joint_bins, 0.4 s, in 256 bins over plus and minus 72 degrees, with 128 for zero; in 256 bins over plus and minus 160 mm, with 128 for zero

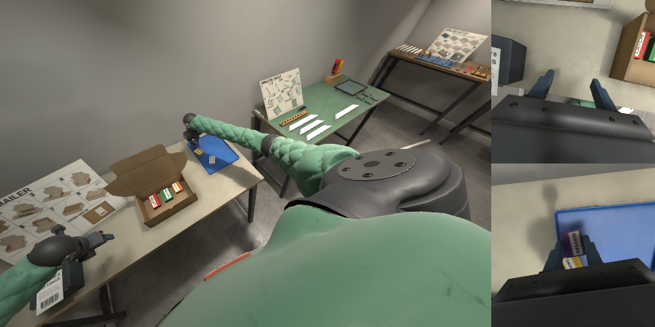R joints 46 26 -49 67 43 -73 19, 965 -252 62, 26 4 -97, 14 -99 0, 36. L joints 26 64 -56 128 35 -73 61, 583 318 145, 37 0 -93, -1 -100 0, 70. Torso joints 933. Base. Camera 126 -42 844, 49 -38 -79, -60 -80 1

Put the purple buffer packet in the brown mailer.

117 143 129 165 128 116 144 61 128 128 128 128 128 128 128 162 127 128 128 128
